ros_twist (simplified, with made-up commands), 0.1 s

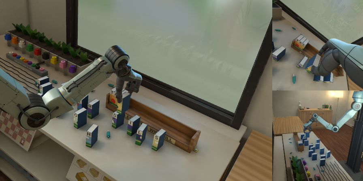R 670 -246 958, -1 2 -100, 100 -6 -1, 34, tips 20 20 149, 19 92 150, 8 54 76, -14 51 68. Base. Camera -196 -729 1591, 77 38 -52, 51 -85 12

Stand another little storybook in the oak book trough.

twist: {linear: {x: 0.205, y: 0.079, z: 0.018}, angular: {x: 0.00, y: 0.00, z: 0.00}}
gripper: {position: 0.019}
thumb: {thumb_x: 0.000, thumb_y: 0.000, thumb_z: 0.000}
index: {index_x: 0.000, index_y: 0.000, index_z: 0.000}
middle: {middle_x: 0.000, middle_y: 0.000, middle_z: 0.000}
ring: {ring_x: 0.000, ring_y: 0.000, ring_z: 0.000}
cmd_vel: {linear: {x: 0.000, y: 0.000}, angular: {z: 0.00}}
